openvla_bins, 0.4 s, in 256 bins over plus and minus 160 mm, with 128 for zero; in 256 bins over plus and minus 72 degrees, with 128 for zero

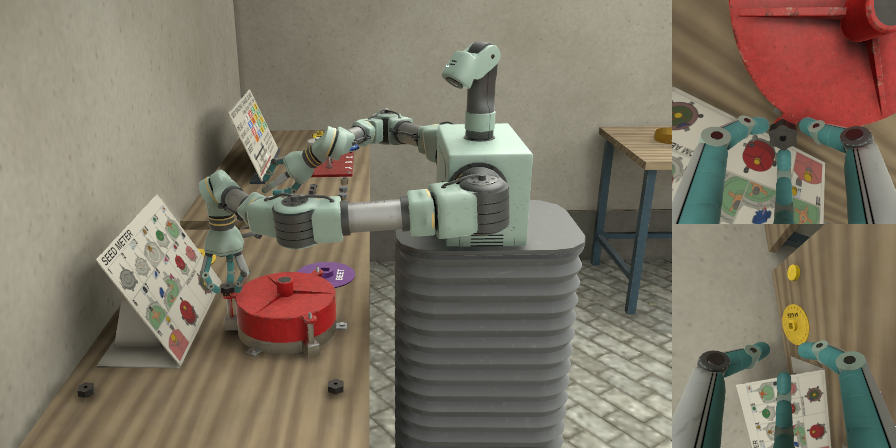R -188 -108 1951, -76 46 46, 34 88 -33, 38, tips 0 -27 147, 23 14 146, -23 13 146. L -258 145 1632, 3 93 36, 85 16 -50, 41, tips 0 29 146, 25 -14 146, -24 -14 147. Base. Camera 844, -3 -93 -37

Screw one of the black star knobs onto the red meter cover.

128 128 128 128 128 128 67 128 128 128 128 128 128 128 128 128 128 128 128 128 115 123 28 128 124 128 123 130 128 132 131 128 128 128 128
